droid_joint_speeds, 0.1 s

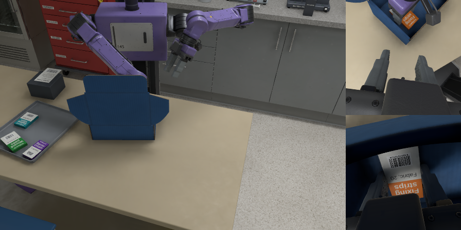R joints 117 -11 44 60 -15 -80 71, 556 52 869, 0 0 -100, 0 -100 0, 54. L joints 144 71 59 122 -39 -77 13, 456 189 1056, 31 -46 -83, -83 -56 0, 44. Torso joints 661. Base. Camera 1507 190 1716, -76 0 -64, 0 100 0

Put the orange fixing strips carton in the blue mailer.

[0.00, 0.00, 0.00, 0.00, 0.00, 0.00, 0.00, 0.30, 0.00, 0.00, 0.00, 0.00, 0.00, 0.00, 0.00, 0.53, 0.000, 0.000, 0.000, 0.00]
